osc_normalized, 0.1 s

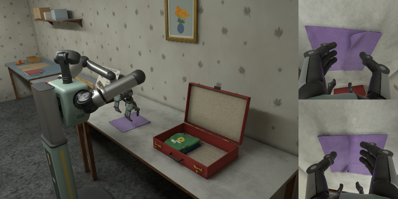R 513 -78 99, 19 7 -98, -98 9 -19, 60, tips 0 -39 145, 23 38 147, 0 38 147, -23 37 146. L 540 116 102, 13 -13 -98, 99 -5 14, 59, tips 0 39 145, 23 -37 147, 0 -37 147, -23 -38 147. Base. Camera -530 -1569 949, 59 72 -36, 76 -65 -6

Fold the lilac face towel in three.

[-0.090, 0.019, 0.002, 0.000, 0.046, 0.007, 0.05, 0.000, 0.000, 0.000, 0.000, 0.000, 0.000, 0.000, 0.000, 0.000, 0.000, 0.000, 0.000, -0.105, 0.011, 0.000, 0.021, 0.029, -0.010, 0.05, 0.000, 0.000, 0.000, 0.000, 0.000, 0.000, 0.000, 0.000, 0.000, 0.000, 0.000, 0.000, 0.000, 0.000, 0.000]
